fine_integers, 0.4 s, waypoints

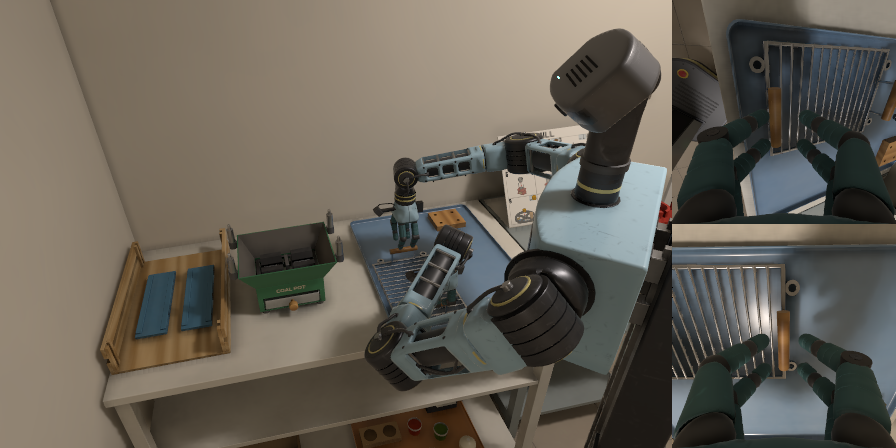R 527 -305 82, 0 0 -100, 70 -71 0, 30, tips 19 -23 131, 19 23 131, -19 23 131, -19 -23 131. L 351 -127 83, 24 -24 -94, 66 -67 34, 30, tips 19 23 131, 19 -23 131, -19 -23 131, -19 23 131. Base. Camera 13 743 897, 49 -68 -54, -83 -55 -6
52739,-30516,8186,-29038,-11966,15,2957,1873,-2271,13099,1857,2307,13078,-1857,2305,13116,-1857,-2265,13113,35120,-12682,8325,26035,10660,1923,3000,1856,2323,13097,1857,-2298,13135,-1857,-2298,13135,-1857,2296,13135,0,0,0

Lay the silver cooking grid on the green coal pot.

52743,-30335,5114,-29043,-11964,15,3008,1872,-2292,13104,1857,2343,13086,-1857,2352,13072,-1857,-2269,13089,35112,-12506,5082,26035,10658,1921,3042,1856,2275,13128,1857,-2334,13142,-1857,-2333,13142,-1857,2331,13143,3,-2,-1
